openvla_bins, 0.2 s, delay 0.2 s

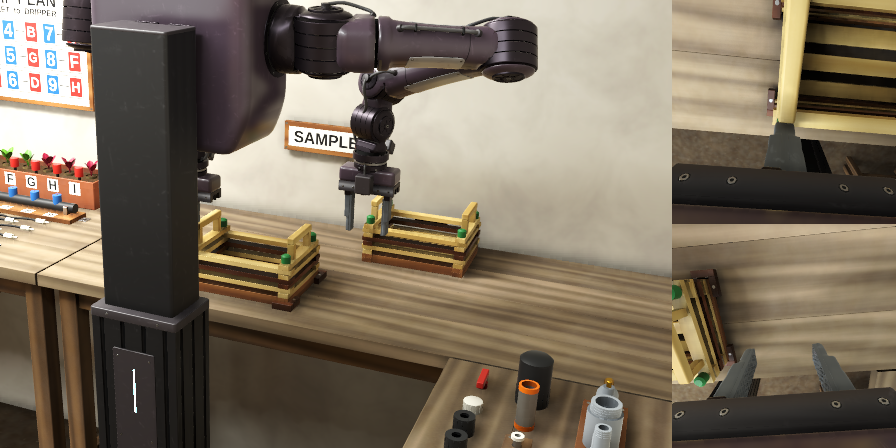R 61 4 1703, -4 94 33, 94 15 -31, 61. L -295 13 1768, -4 95 32, 94 15 -31, 0. Base. Camera 1535, 4 -94 -33

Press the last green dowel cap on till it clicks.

128 128 128 128 128 128 141 117 107 141 129 128 128 93 128 128 128
